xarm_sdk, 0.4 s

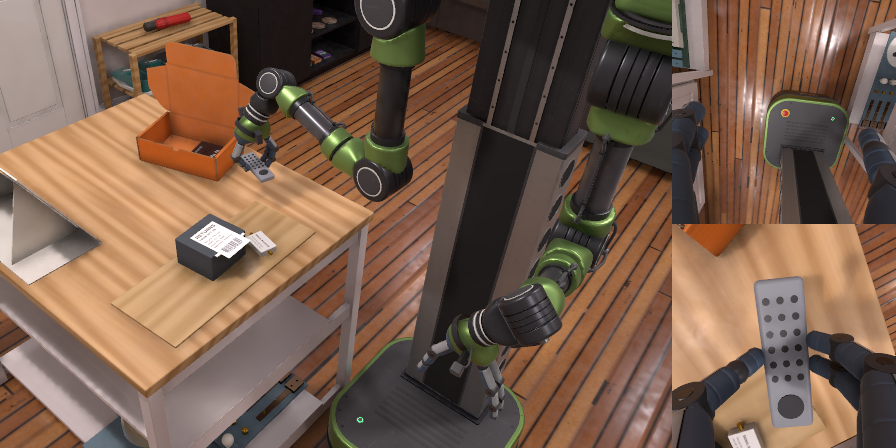R 88 -583 110, -16 -8 -98, -92 38 12, 35, tips 0 -25 145, 12 27 147, -12 27 146. L 365 174 118, 5 0 -100, 4 -100 0, 126, tips 0 75 145, 12 -74 147, -12 -74 147. Base. Camera 1098 394 1051, -64 -45 -63, -61 79 6
right.set_servo_cartesian([88.4, -582.6, 109.7, 173.3, -7.6, -111.8])
right.set_gripper_position(236)
right.move_thumb(0.0, -24.9, 144.8)
right.move_index(11.5, 27.0, 146.5)
right.move_middle(-11.5, 27.5, 146.3)
left.set_servo_cartesian([365.0, 173.6, 117.8, 179.9, -3.0, 2.2])
left.set_gripper_position(850)
left.move_thumb(0.0, 75.0, 145.3)
left.move_index(11.5, -74.0, 146.9)
left.move_middle(-11.5, -73.9, 146.7)
base.move(0.0, 0.0, 0.0)

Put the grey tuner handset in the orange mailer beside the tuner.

right.set_servo_cartesian([66.3, -708.0, 118.1, 173.3, -9.6, -140.4])
right.set_gripper_position(137)
right.move_thumb(0.0, -14.3, 141.9)
right.move_index(11.5, 13.2, 142.8)
right.move_middle(-11.5, 19.5, 144.7)
left.set_servo_cartesian([365.1, 173.8, 117.7, 179.9, -2.9, 2.2])
left.move_thumb(0.0, 74.6, 145.7)
left.move_index(11.5, -74.3, 146.7)
left.move_middle(-11.5, -74.2, 146.5)
base.move(-0.1, 0.0, 0.0)
